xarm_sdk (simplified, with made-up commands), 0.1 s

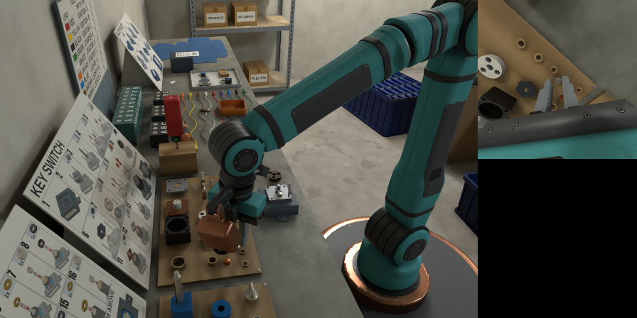R 568 3 31, 0 0 -100, -63 77 0, 18. Camera 791 529 596, -34 -77 -54, -91 41 -1
arm.set_servo_cartesian([568.3, 3.4, 30.7, -179.9, 0.0, -140.8])
arm.set_gripper_position(137)

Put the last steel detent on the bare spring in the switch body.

arm.set_servo_cartesian([566.6, 1.9, 16.7, -179.9, 0.0, -140.8])
